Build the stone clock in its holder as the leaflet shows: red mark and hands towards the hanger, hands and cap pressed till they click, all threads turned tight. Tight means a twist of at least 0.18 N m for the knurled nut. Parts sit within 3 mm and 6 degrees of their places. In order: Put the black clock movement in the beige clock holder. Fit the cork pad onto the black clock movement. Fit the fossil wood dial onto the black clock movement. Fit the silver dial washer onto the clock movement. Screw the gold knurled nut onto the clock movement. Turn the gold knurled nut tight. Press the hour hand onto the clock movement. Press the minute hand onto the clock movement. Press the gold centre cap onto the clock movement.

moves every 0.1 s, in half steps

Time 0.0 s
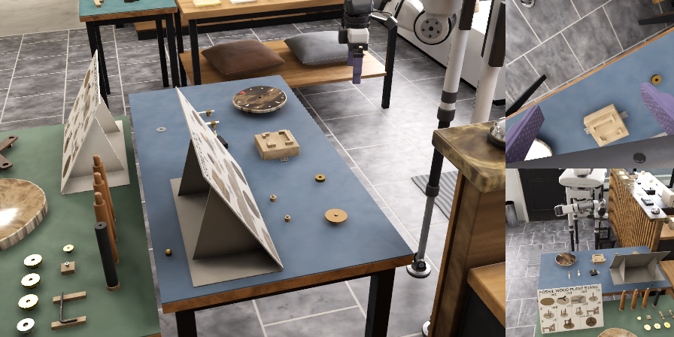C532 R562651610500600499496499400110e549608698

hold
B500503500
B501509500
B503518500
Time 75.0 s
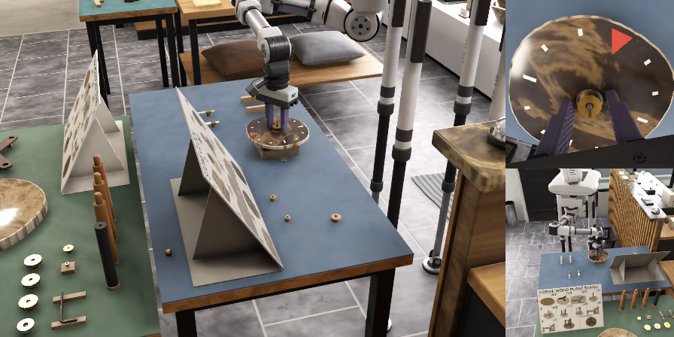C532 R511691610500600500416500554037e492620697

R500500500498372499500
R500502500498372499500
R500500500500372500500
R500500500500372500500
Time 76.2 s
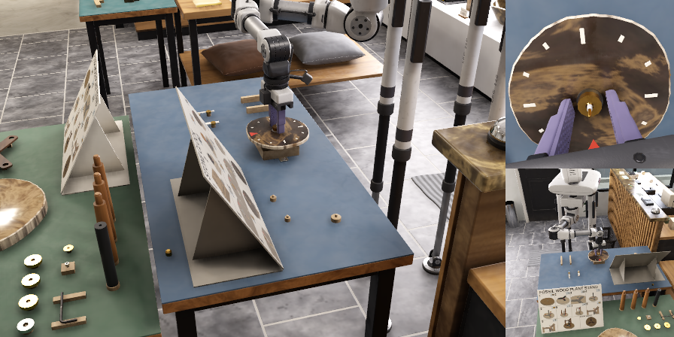C532 R511691610500600500549500413037e490630698

R500500500500372500500
R500500500500372500500e499514502
R500500500500372500500
R500500500501380498475
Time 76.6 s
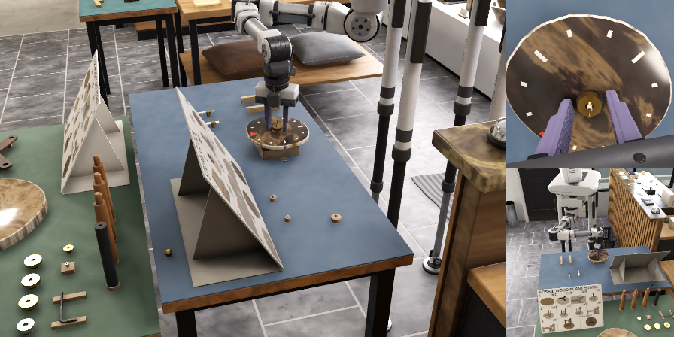C532 R511691610500600500596500472037e490632698

R500500500501420498500
R500500500500466500500
hold
hold
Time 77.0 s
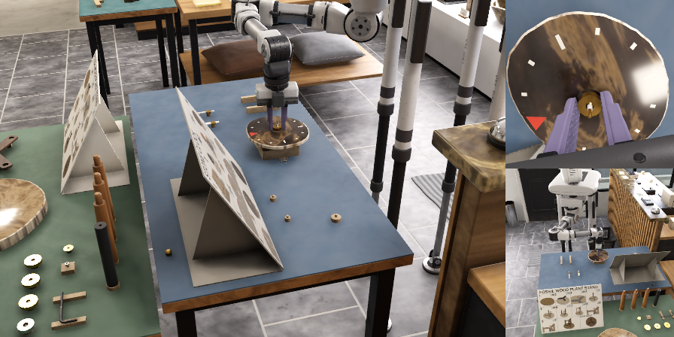C532 R511691610500600500600500507025e490633698

hold
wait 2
R500500500500548500500
R500500500500598500500
R500500500500626500500e500496503
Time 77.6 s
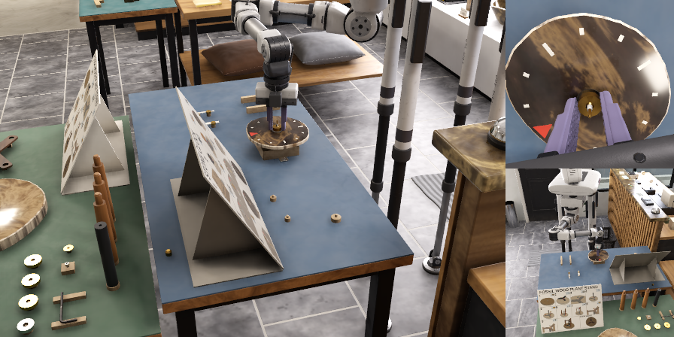C532 R511691610500600500599500487024e490632698

R500500500500628500500
R500500500502628501500
R500500500502630501500
R500500500502630501500
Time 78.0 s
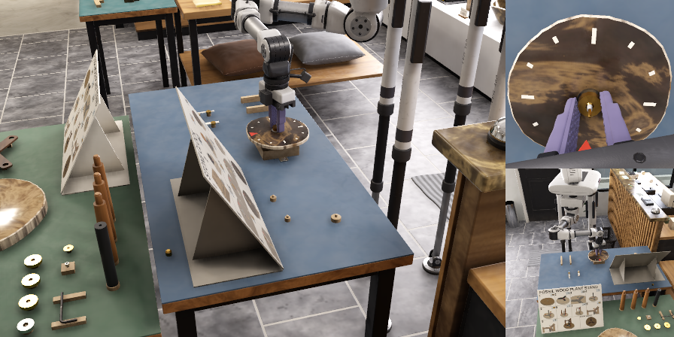C532 R511691610500600500553500415024e490630698

R500500500502628501500e500490500
R500500500502628501500
R500502500502628501500
R500502500502628501500
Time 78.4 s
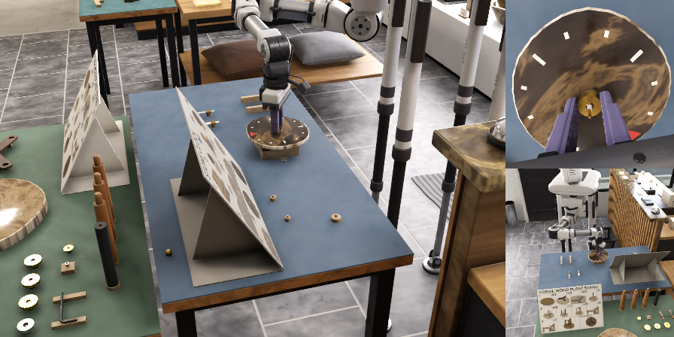C532 R511691610500600500467500406024e491628698

R500502500502628501500e501490496
R500500500502628501500
R500500500502630501500
R500500500502630501500
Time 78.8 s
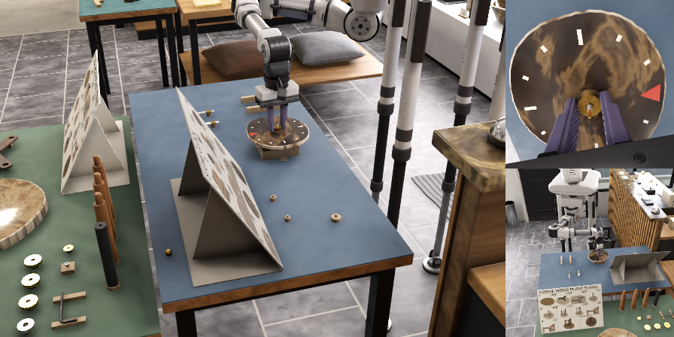C532 R511691610500600500403500476024e491625698

R500500500500628500500
R500502500500628500500e502486497
R500502500500628500500
R500502500502628501500
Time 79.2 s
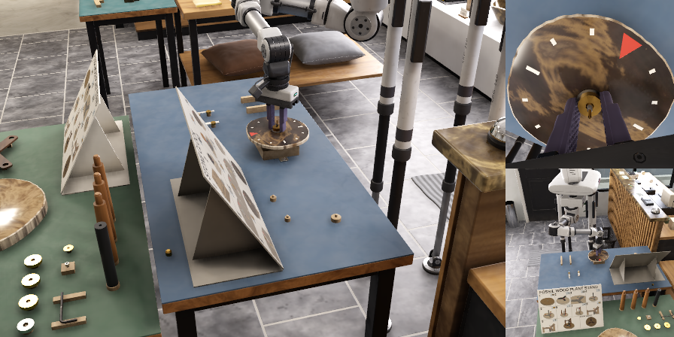C532 R511691610500600500420500560024e491622697

R500502500502628501500e501488498
R500502500502630501500
R500502500502630501500
R500502500502628501500
